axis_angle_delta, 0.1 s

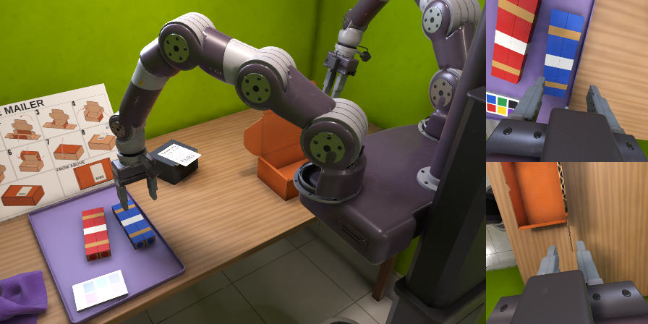R 486 -223 230, -1 26 -96, 100 3 0, 30. L 448 452 104, 0 1 -100, 4 -100 0, 67. Base. Camera -392 687 790, 69 -46 -56, -54 -84 2

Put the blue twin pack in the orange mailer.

right position: -0.8 -0.9 0.0; rotation: -0.15 0.98 0.13 0.2
left position: -0.1 0.0 0.1
base: 0.7 0.8 0.0
